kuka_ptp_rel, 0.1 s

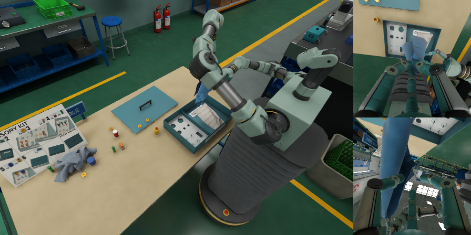R joints 55 48 -56 115 -83 53 47, 449 -34 324, 4 94 -34, -97 12 20, 40, tips 0 -28 146, 24 14 146, -24 14 146. L joints 119 13 -93 75 -108 125 -33, 510 40 480, 0 0 -100, 60 -80 0, 0, tips 0 9 148, 4 -3 148, -6 -4 149. Torso joints 455. Base. Camera 18 794 1062, 42 -48 -77, -70 -71 5

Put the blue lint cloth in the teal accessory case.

R: PTP_REL {A1 0.07, A2 -0.59, A3 -0.42, A4 -0.06, A5 -0.67, A6 -0.42, A7 0.65}
R: GRIP(40.0)
L: GRIP(6.7)
